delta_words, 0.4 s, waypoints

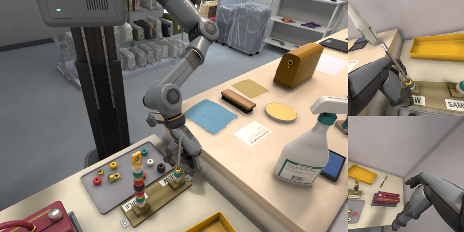R -323 55 360, 0 100 0, 24 0 -97, 96, tips 17 -13 122, 29 106 123, 6 107 125, -18 107 121. L 40 526 420, -22 95 -22, -92 -13 37, 20, tips 17 -21 108, 26 -71 109, 6 -44 74, -13 -40 67. Base. Camera 606, 3 61 79, 100 -4 0

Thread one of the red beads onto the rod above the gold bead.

R right 0 L left 13 up 2 away 30 tipaway 2 ccw 4 tipright 2 open 1t500500500i500500500m500500500r500500500 B501500500
